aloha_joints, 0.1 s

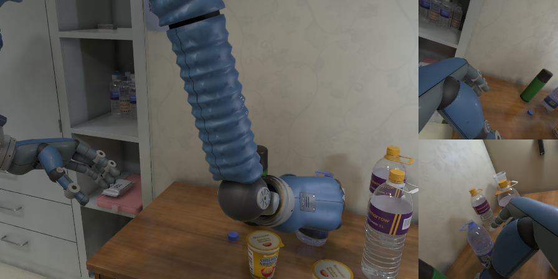R joints 116 22 -17 99 -29 52 82, 796 -539 165, 66 50 -56, 60 -80 -1, 111, tips 27 -18 196, 27 166 197, 11 70 120, -18 65 106. L joints 102 3 35 128 3 81 28, 554 -82 149, 34 -74 -58, -91 -42 0, 119, tips 26 -2 198, 37 -147 200, 7 -147 200, -22 -149 194. Torso joints 203. Camera 73 -879 583, 72 61 -33, 65 -76 1
[1.788, 0.053, 0.616, 2.227, 0.051, 1.416, 0.496, 0.78, 0.026, -0.002, 0.198, 0.037, -0.147, 0.200, 0.007, -0.147, 0.200, -0.022, -0.149, 0.194, 2.022, 0.388, -0.303, 1.726, -0.506, 0.915, 1.438, 0.72, 0.027, -0.018, 0.196, 0.027, 0.166, 0.197, 0.011, 0.070, 0.120, -0.018, 0.065, 0.106, 0.203]

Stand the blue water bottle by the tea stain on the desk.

[1.787, 0.054, 0.615, 2.228, 0.048, 1.417, 0.498, 0.78, 0.026, -0.002, 0.198, 0.037, -0.148, 0.200, 0.007, -0.148, 0.200, -0.022, -0.148, 0.194, 1.982, 0.429, -0.301, 1.622, -0.617, 0.881, 1.478, 0.72, 0.027, -0.019, 0.196, 0.027, 0.166, 0.197, 0.011, 0.070, 0.120, -0.018, 0.065, 0.107, 0.203]
